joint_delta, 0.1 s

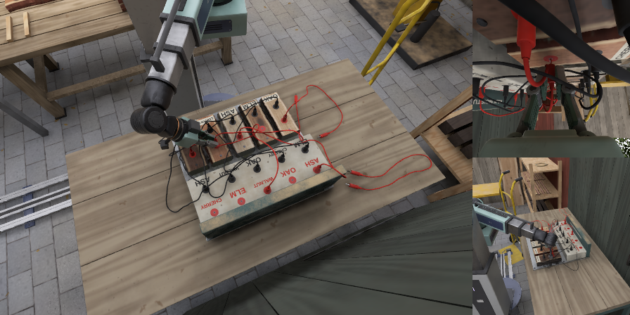R joints 112 80 66 66 36 -99 -118, -23 -527 908, 64 6 -76, -9 100 0, 11. Torso joints 696. Base. Camera 14 -905 1606, 5 41 -91, 99 -13 -1

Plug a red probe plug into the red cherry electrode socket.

R500494501501499505497489 B500500500
